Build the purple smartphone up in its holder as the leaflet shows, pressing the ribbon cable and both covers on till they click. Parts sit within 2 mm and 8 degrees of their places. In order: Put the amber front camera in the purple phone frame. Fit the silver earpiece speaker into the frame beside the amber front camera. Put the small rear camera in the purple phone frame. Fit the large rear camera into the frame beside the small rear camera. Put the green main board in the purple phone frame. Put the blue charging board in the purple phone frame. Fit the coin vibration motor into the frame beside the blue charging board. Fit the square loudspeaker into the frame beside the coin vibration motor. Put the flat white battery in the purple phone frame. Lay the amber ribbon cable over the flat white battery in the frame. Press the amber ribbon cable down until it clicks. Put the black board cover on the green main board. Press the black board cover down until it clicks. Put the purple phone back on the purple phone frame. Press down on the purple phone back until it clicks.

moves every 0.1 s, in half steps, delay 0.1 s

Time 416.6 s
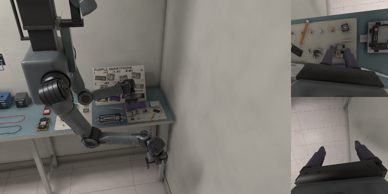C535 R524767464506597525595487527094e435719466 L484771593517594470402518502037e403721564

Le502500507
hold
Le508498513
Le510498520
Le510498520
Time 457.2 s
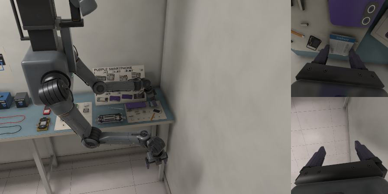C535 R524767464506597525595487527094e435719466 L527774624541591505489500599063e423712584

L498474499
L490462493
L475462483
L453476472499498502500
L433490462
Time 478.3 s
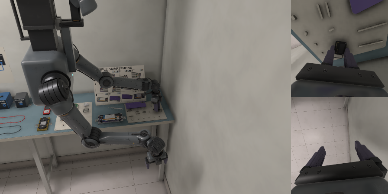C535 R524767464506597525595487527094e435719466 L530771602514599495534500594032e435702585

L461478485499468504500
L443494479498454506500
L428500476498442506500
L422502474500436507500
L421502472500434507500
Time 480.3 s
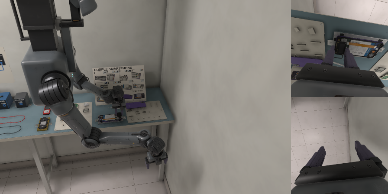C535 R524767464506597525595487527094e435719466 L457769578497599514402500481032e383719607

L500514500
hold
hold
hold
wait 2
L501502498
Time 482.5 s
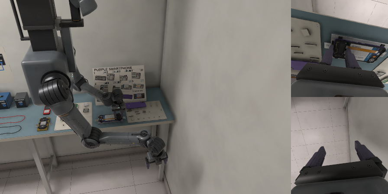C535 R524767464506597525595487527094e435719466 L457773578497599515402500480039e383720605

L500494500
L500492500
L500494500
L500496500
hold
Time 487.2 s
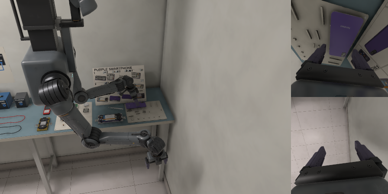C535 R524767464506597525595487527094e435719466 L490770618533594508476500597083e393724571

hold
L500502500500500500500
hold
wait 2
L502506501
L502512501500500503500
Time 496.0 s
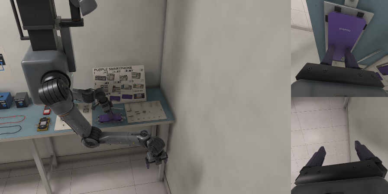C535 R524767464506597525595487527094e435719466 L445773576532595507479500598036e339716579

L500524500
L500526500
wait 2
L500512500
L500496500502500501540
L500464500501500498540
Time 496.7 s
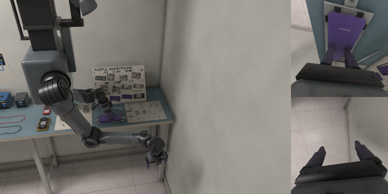C535 R524767463506597525595487527094e435719466 L444773576531595507479500598036e340717582

L503426500500500497540
L502408501500500500540
L500406503500500500537
L499424502
L497448498
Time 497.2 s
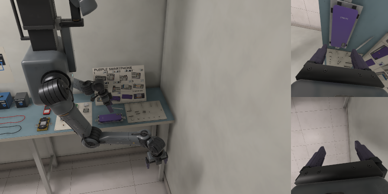C535 R524767464506597525595487527094e435719466 L445750577532594507479500598090e352711615

L498470496
L500484497
L500494500
hold
hold
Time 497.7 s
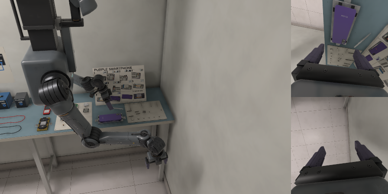C535 R524767464506597525595487527094e435719466 L444746576532594507479500598094e355710618

hold
hold
hold
hold
hold
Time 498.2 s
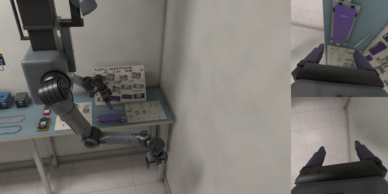C535 R524767464506597525595487527094e435719466 L444746576532594507479500598094e355710618

hold
hold
hold
hold
hold
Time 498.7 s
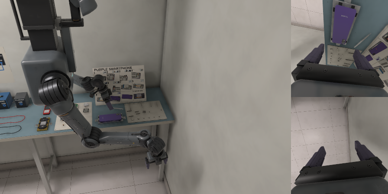C535 R524767464506597525595487527094e435719466 L444746576532594507479500598094e355710618

done
